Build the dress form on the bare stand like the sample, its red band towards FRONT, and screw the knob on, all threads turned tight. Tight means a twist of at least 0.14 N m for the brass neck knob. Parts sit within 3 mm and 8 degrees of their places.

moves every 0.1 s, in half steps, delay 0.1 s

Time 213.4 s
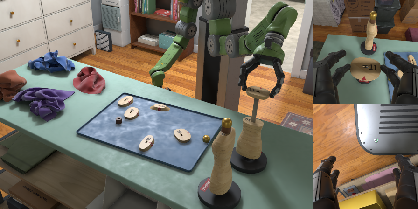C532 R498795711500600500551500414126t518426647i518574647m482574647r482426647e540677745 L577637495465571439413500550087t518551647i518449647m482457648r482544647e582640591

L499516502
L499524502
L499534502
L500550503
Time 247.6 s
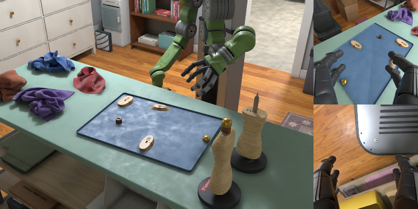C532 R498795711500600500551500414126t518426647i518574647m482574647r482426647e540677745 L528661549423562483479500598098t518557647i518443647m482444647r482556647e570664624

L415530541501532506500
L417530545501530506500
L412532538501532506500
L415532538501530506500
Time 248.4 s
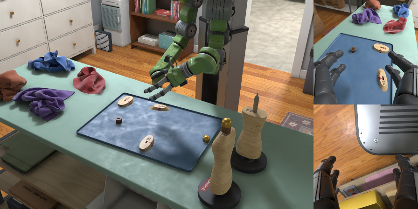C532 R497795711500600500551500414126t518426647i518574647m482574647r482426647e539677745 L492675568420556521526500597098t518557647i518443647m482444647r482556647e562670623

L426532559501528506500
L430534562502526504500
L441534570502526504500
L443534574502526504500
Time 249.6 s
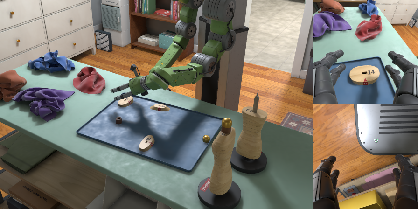C532 R497795711500600500551500414126t518426647i518574647m482574647r482426647e540677745 L461694599434550556564500577098t518557647i518443647m482444647r482556647e551676622

Le495538491
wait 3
L501500498
hold
L503498500
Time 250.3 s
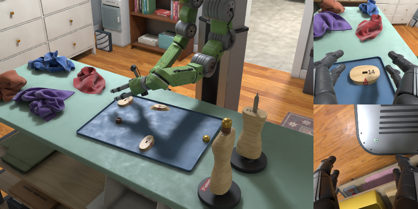C532 R497795711500600500551500414126t518426647i518574647m482574647r482426647e540677745 L461694598434550556564500577098t518557647i518443647m482444647r482556647e551676622

hold
hold
L499512502t500498500i500502500m500501500r500499500
L499526502t500495501i500506501m500506501r500494501
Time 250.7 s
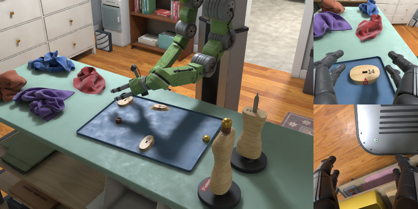C532 R497795711500600500551500414126t518426647i518574647m482574647r482426647e540677745 L461694598434550556564500577098t518557647i518443647m482444647r482556647e551676622

L499530502t500498500i500502500m500501500r500499500
L500526500t500497500i500504500m500504500r500496500
L502522501t500501500i500499500m500498500r500502500
L502516501t500501500r500502500
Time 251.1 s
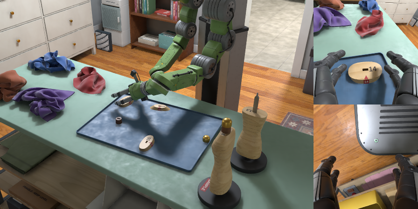C532 R497795711500600500551500414126t518426647i518574647m482574647r482426647e540677745 L461701598434550556564500577090t518553647i518447647m482447647r482553647e551678622

L502510501i500498500m500498500
L502504501
hold
L500500500
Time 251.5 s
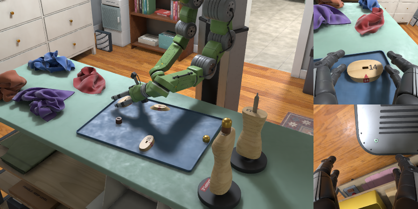C532 R497795711500600500551500414126t518426647i518574647m482574647r482426647e540677745 L461703598434550556564500577093t518555647i518445647m482445647r482555647e551679623

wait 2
Lm500507500r500493500
Lm500511501r500489501
Lm500511501r500489501
Lm500511500r500489500
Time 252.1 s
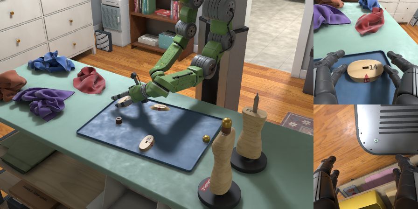C532 R497795711500600500551500414126t518426647i518574647m482574647r482426647e540677745 L461703598434550556564500577093t518554647i518445647m482450647r482550647e551679623

Lr500489500
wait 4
L502478501
L506456499
L522438484500494500500
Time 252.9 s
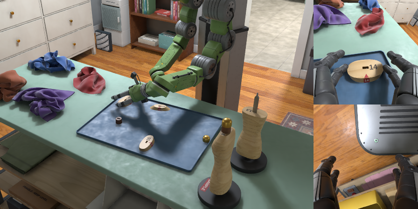C532 R497795711500600500551500414126t518426647i518574647m482574647r482426647e540677745 L461701598434550556564500577093t518555647i518445647m482451647r482549647e551678623

L541428466500486500500
L554428456500480500500
L558432451500478500500
L559436447500478500500
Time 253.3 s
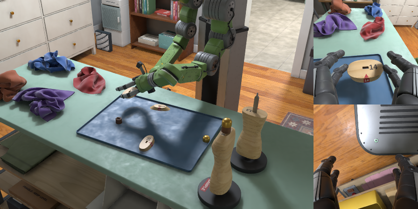C532 R497795711500600500551500414126t518426647i518574647m482574647r482426647e540677745 L468687592428550549556500583093t518555647i518445647m482451647r482549647e555674623

L557440446500478500500
L560440448500478500500
L565438452500478500500
Re500498500 L566440450500476500500e514492488
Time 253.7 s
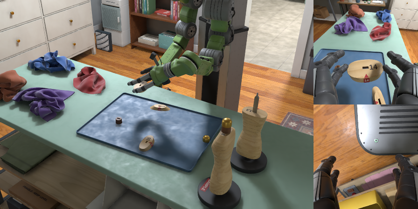C532 R497795711500600500551500414126t518426647i518574647m482574647r482426647e540677745 L481673580421550535541500591093t518555647i518445647m482451647r482549647e559670623

L566442447500476500500e515494481
Re498496499 L566444444501476498500e512494474
L566446444501476498500e517486475
Re502502501 L566448444500476500500e517486475
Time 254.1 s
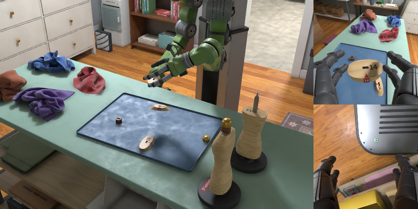C532 R497795711500600500551500414126t518426647i518574647m482574647r482426647e539677745 L495660568416550521524500597093t518555647i518445647m482451647r482549647e562667620

Re503502502 L567448446500474500500e519488469
L568450444500474500500
L568452441500474500500
L568456441500474500500
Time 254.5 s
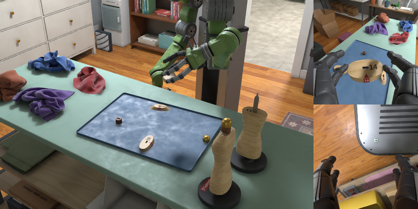C532 R498795711500600500551500414126t518426647i518574647m482574647r482426647e539677745 L510649555413550504505500600093t518555647i518445647m482451647r482549647e566664614

L570456442498472499500
L571458441498472499500
L571462441500472500500
L572464439500472500500
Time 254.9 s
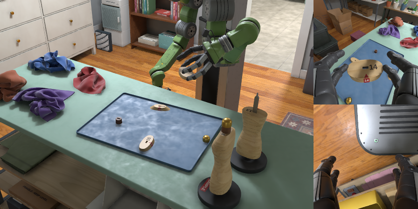C532 R498795711500600500551500414126t518426647i518574647m482574647r482426647e539677745 L525640541414550487485500599093t518555647i518445647m482451647r482549647e572658608

L573468438498470499500
L573470438497470500500
L573474438499470502500
L573478438500470500500
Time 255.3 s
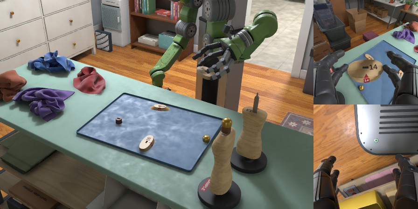C532 R498795711500600500551500414126t518426647i518574647m482574647r482426647e539677745 L542633527419550470465500594093t518555647i518445647m482451647r482549647e578653602

L575482439498468499500
L576484437498468499500
L574488436498468499500
L574494436498468499500
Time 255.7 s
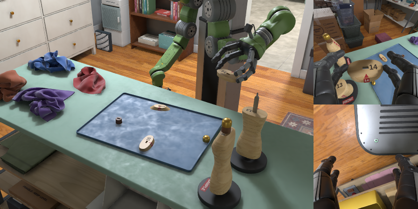C532 R498795711500600500551500414126t518426647i518574647m482574647r482426647e539677745 L558629512427550453445499584093t518555647i518445647m482451647r482549647e584648596

L573500438498470499500
L560506448498474499500
L544514463497480500500
L523518480497488500500
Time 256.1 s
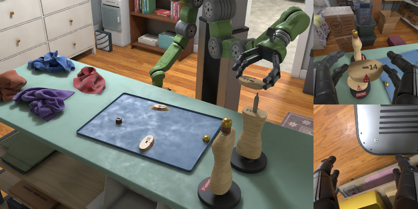C532 R498795711500600500551500414126t518426647i518574647m482574647r482426647e539677745 L574629499439551439429499571094t518555647i518445647m482451647r482549647e589646591

L509516492498494499500
L501510498
hold
hold
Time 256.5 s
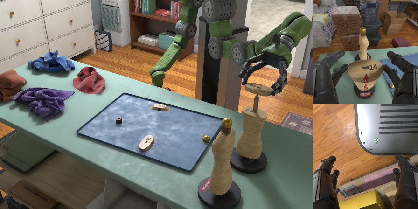C532 R498795711500600500551500414126t518426647i518574647m482574647r482426647e539677745 L577632496442550436426500567094t518555647i518445647m482451647r482549647e589648591

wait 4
L498498503
hold
hold
hold
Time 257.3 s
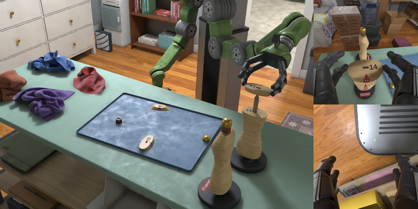C532 R498795711500600500551500414126t518426647i518574647m482574647r482426647e539677745 L577632496442550436426500567094t518555647i518445647m482451647r482549647e589648592

L500500503
L500502503
L498504503
L498504503
L499504502
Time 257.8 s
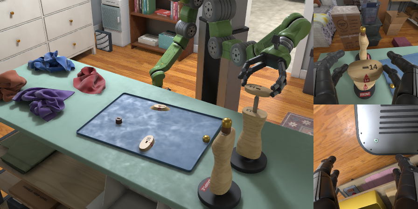C532 R498795711500600500551500414126t518426647i518574647m482574647r482426647e539677745 L577633496442550436426500567094t518555647i518445647m482451647r482549647e589649592

hold
L500500503
hold
hold
hold
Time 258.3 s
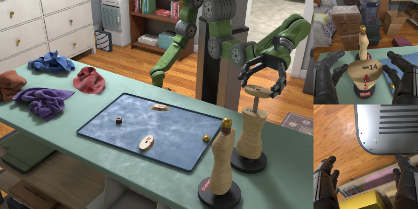C532 R498795711500600500551500414126t518426647i518574647m482574647r482426647e539677745 L577634496442550436426500567094t518555647i518445647m482451647r482549647e589650592

L499502502
L499508502
L499512502
L499514502
L499514502
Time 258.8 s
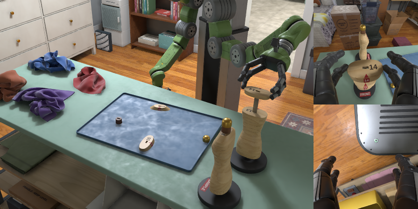C532 R498795711500600500551500414126t518426647i518574647m482574647r482426647e539677745 L577636496442550436426500567094t518555647i518445647m482451647r482549647e589651593

L499516502
L500524503
L500534503
L499544502
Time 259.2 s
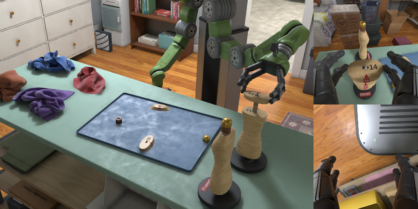C532 R498795711500600500551500414126t518426647i518574647m482574647r482426647e539677745 L577640496442550436426500567094t518555647i518445647m482451647r482549647e588653594

L499550502
L499538502
L500522503
L500510503
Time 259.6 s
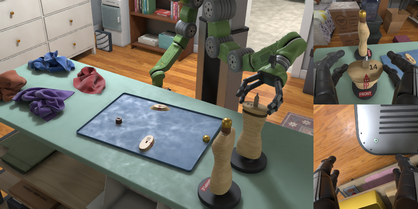C532 R498795711500600500551500414126t518426647i518574647m482574647r482426647e539677745 L577650496442550436426500567094t518555647i518445647m482451647r482549647e587659596

L499506502
hold
hold
hold
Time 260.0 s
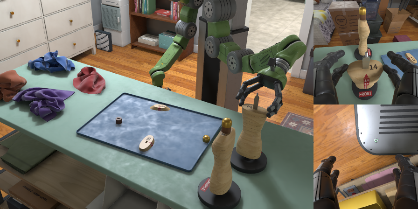C532 R498795711500600500551500414126t518426647i518574647m482574647r482426647e539677745 L577652496442550436426500567094t518555647i518445647m482451647r482550647e587660597

Lm500507500r500493500
Lm500502500r500498500
Lt500501500i500499500m500499500r500501500
Lt500502500i500498500m500499500r500501500
Lt500503500i500497500m500498500r500502500
Lt500503500i500497500m500497500r500503500
hold
Li500501500m500496500r500504500
Li500501500m500496500
Lt500499500
Lr500502500
Lr500502500
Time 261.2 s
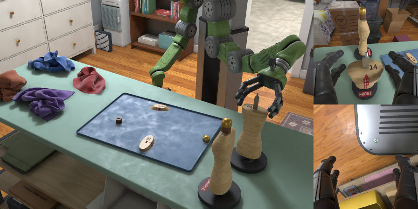C532 R498795711500600500551500414126t518426647i518574647m482574647r482426647e539677745 L577652496442550436426500567099t518557647i518443647m482443647r482556647e587660597

L500498503r500501500
L501496506r500501499
L505494509
L515490519
L521480529
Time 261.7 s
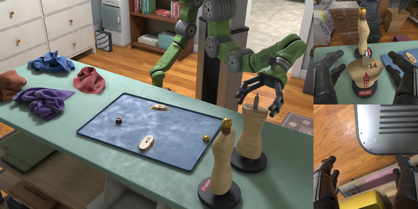C532 R498795711500600500551500414126t518426647i518574647m482574647r482426647e539677745 L578651497442550436426500567098t518557647i518443647m482443647r482557647e587660597

L523462533501506498500
L507446523505514496500
L470446492508522493500
L431456465507528490500
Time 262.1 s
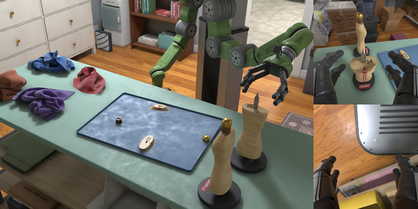C532 R498795711500600500551500414126t518426647i518574647m482574647r482426647e539677745 L581643502439553441430500572098t518557647i518443647m482443647r482557647e590655597

L413468456509532489500
L406476458509532489500
L402486467507532488500
L400498476505532486500
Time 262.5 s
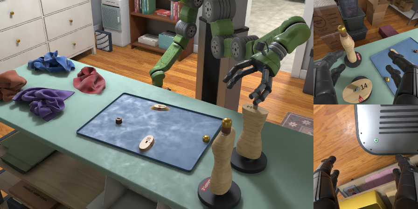C532 R498795711500600500551500414126t518426647i518574647m482574647r482426647e539677745 L562637493431561461450499587098t518557647i518443647m482443647r482557647e586639583

L398508485504532488500
L398516495503530487500
L401526504503530487500e448488473
L403534511501530488500e448498475
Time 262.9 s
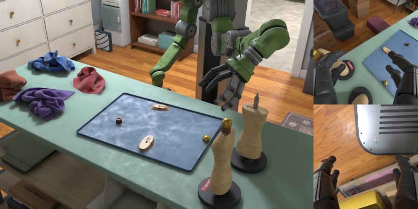C532 R498795711500600500551500414126t518426647i518574647m482574647r482426647e539677745 L539640491431569480473500596098t518557647i518443647m482443647r482557647e576630573

L408540518501528488500e449504484
L412544526501526488500
L417550532500526490500
L421556537500526490500
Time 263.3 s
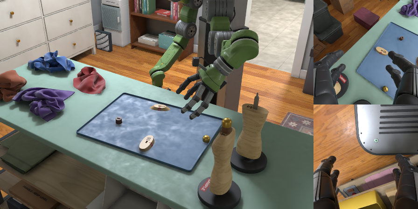C532 R497795711500600500551500414126t518426647i518574647m482574647r482426647e539677745 L519650495434575496494500600098t518557647i518443647m482443647r482557647e565630569

L425558541499524489500
L430562545499524489500
L435564546499524492500
L439568549499524492500
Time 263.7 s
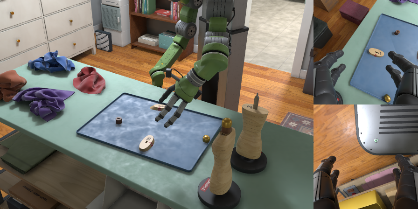C532 R497795711500600500551500414126t518426647i518574647m482574647r482426647e539677745 L503664504441581508513500599098t518557647i518443647m482443647r482557647e555636571

L444570550499522492500
Re500498500 L448572551497522490500e465548519
L451574551496520492500
L457574545498518493500
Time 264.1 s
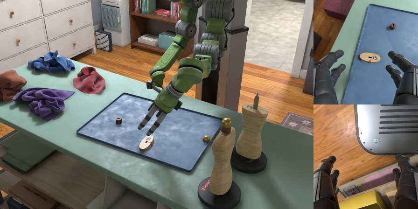C532 R497795711500600500551500414126t518426647i518574647m482574647r482426647e539677745 L491680515449585516530500595098t518557647i518443647m482443647r482557647e547645575

L470562535499514494500
L482548524498510496500
L490532513
L497520508500502500500
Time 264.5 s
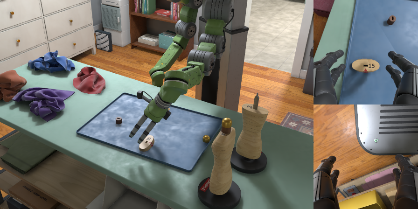C532 R497795711500600500551500414126t518426647i518574647m482574647r482426647e539677745 L485694521454587520539500592098t518557647i518443647m482443647r482557647e542653579

hold
hold
L502498501
hold
L500502503m500499500r500499500
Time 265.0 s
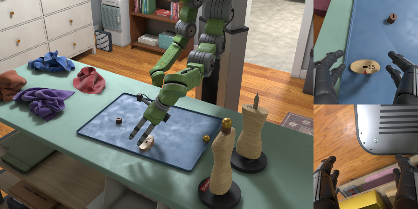C532 R497795711500600500551500414126t518426647i518574647m482574647r482426647e539677745 L484696522454586520539500592098t518557647i518443647m482443647r482557647e542654580

L502514501t500495500i500506500m500506500r500493500
L502524501498498499500t500498500i500502500m500501500r500498500
L502526501t500495500i500507500m500506500r500493500
L500524503t500501500i500498500m500498500r500502500
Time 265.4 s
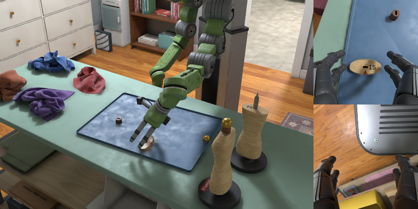C532 R497795711500600500551500414126t518426647i518574647m482574647r482426647e539677745 L484699522454587519539500592092t518554647i518446647m482446647r482554647e542656580

L500518503
L500514503
L502508504
L500502503
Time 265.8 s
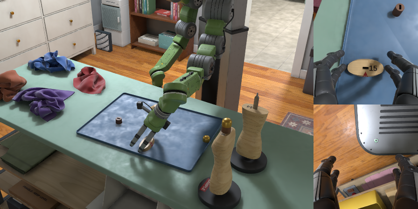C532 R497795711500600500551500414126t518426647i518574647m482574647r482426647e539677745 L485704522454587519539500592094t518555647i518445647m482445647r482555647e542658581

L502500501
hold
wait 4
L500496503
hold
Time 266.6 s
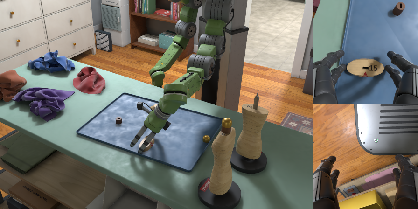C532 R497795711500600500551500414126t518426647i518574647m482574647r482426647e539677745 L485704522454587519539500592095t518555647i518445647m482445647r482555647e542659581

hold
Lm500503500r500497500
Lm500511501r500489501
hold
Lm500511501r500489501
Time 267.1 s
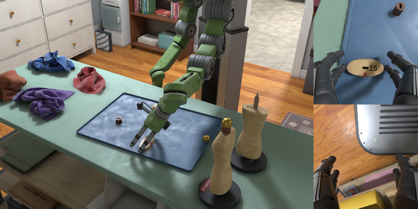C532 R497795711500600500551500414126t518426647i518574647m482574647r482426647e539677745 L485704522454587519539500592095t518555647i518445647m482448647r482552647e542658581

Lm500511500r500489500
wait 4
R502498501e500498500 L500496503e500500500
R502492501e500492500 L500490503e500494500
R499482502e501484498 L502480501e500484500
R499474502e503478500 L502470501e500476500
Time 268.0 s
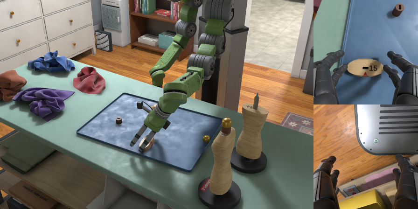C532 R498793711500600500551500414126t518426647i518574647m482574647r482426647e539676745 L485703522454587519539500592095t518555647i518445647m482449648r482550647e542658581

R502466501e505472504 L500462503e500472500
R502466501e503470502 L502464504e500472500
R500470500e500472500 L502468504e500472500
R499474502e498474499 L500472503e500472500
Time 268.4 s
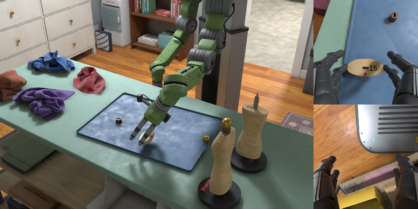C532 R497786711500600500551500414126t518426647i518574647m482574647r482426647e540670746 L485696522454587519539500592095t518555647i518445647m482449648r482550647e542652581

R500472503e500472500 L499470502e500470500
R502470501e500472500 L502468501e500470500
R502472501e498472499 L502470501e500472500
R500474500e500474497 L500472503e500474500
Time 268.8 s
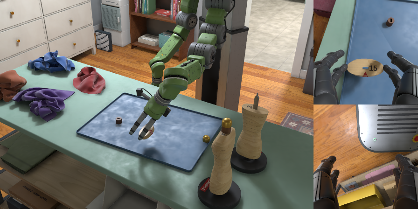C532 R497780711500600500551500414126t518426647i518574647m482574647r482426647e540664746 L485689522454587519539500592095t518555647i518445647m482449648r482550647e542646581

R499474502e500474497 L500472503e500474500
R500474503e500474500 L500472503e500472500
R502474501e500472500 L500470503e500472500
R500472500e500472500 L502470504e500474500
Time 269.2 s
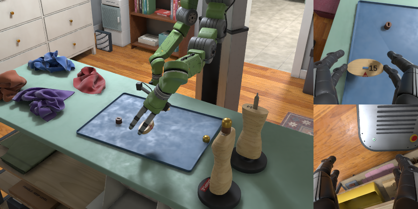C532 R498774711500600500551500414126t518426647i518574647m482574647r482426647e540658746 L485684522454587519539500592095t518555647i518445647m482449648r482550647e542640581

R500470500e500472500 L500470503e500472500
R500470503e502472501 L502468501e500470500
R500472503e502472501 L502468501e500470500
R502474501e498474499 L500472503e500474500
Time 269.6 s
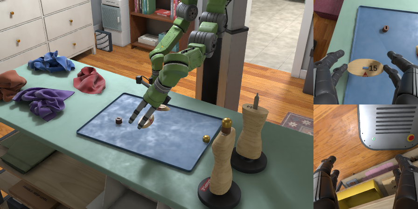C532 R497768711500600500551500414126t518426647i518574647m482574647r482426647e540652746 L485677522454587519539500592095t518555647i518445647m482449648r482550647e542634581

R502474501e498472499 L500472503e500474500
R500472503e501472498 L500468503e500472500
R500472503e501474498 L500470503e500472500
R502472501e500474500 L500470503e500472500
